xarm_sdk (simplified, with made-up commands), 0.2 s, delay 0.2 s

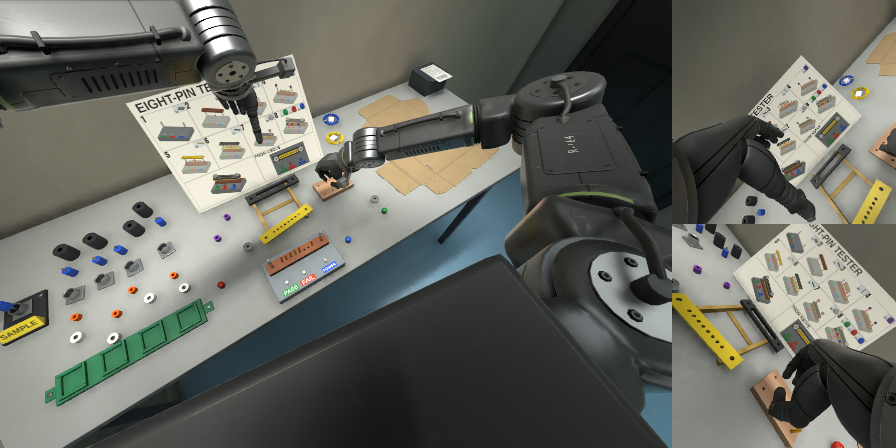R 537 -194 899, 2 2 -100, 88 47 3, 6, tips 15 26 91, 15 53 92, 5 37 62, -9 34 56, -18 34 49. L 567 -47 1121, 0 0 -100, -100 0 0, 81, tips 13 10 103, 18 -89 104, 3 -90 105, -11 -90 102, -24 -88 86. Base. Camera 116 -29 1434, 47 -21 -86, -40 -92 0
right.set_servo_cartesian([537.1, -194.0, 899.2, 178.6, -0.3, 117.8])
right.set_gripper_position(63)
right.move_thumb(14.7, 26.2, 90.9)
right.move_index(14.7, 52.9, 91.6)
right.move_middle(4.8, 36.7, 62.0)
right.move_ring(-8.5, 33.7, 55.5)
right.move_little(-18.3, 33.6, 49.2)
left.set_servo_cartesian([566.6, -47.0, 1120.8, 179.9, 0.1, -89.9])
left.set_gripper_position(850)
left.move_thumb(12.7, 10.3, 103.3)
left.move_index(17.7, -89.1, 104.2)
left.move_middle(3.3, -89.6, 105.2)
left.move_ring(-10.5, -90.1, 102.1)
left.move_little(-23.7, -87.9, 85.7)
base.move(0.0, 0.0, 0.0)

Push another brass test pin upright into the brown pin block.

right.set_servo_cartesian([612.9, -263.8, 876.5, 179.6, -0.1, 120.7])
right.set_gripper_position(67)
right.move_thumb(14.6, 26.1, 90.9)
right.move_index(14.6, 52.8, 92.2)
right.move_middle(4.7, 36.8, 62.2)
right.move_ring(-8.6, 33.7, 54.9)
right.move_little(-18.2, 33.6, 49.1)
left.set_servo_cartesian([566.5, -46.8, 1120.5, 179.9, 0.1, -89.9])
